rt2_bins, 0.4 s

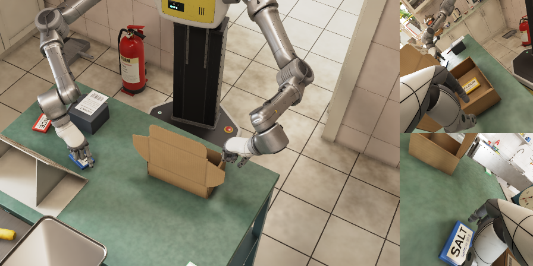R 732 -212 848, 0 0 -100, 50 87 0, 72, tips 9 -9 133, 17 111 135, 7 47 80, -11 43 71. L 678 338 965, -2 -4 -100, 16 99 -4, 14, tips 15 -29 134, 17 -71 135, 7 -47 81, -11 -44 71. Base. Camera 1778 466 2362, -64 -15 -75, -28 96 5

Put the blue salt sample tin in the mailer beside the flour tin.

0 128 128 120 130 128 128 78 128 128 128 128 128 128 128 128 128 128 128 128 128 128 128 128 128 128 220 128 128 128 128 128 128 128 128 128 128 128 128 128 128 128
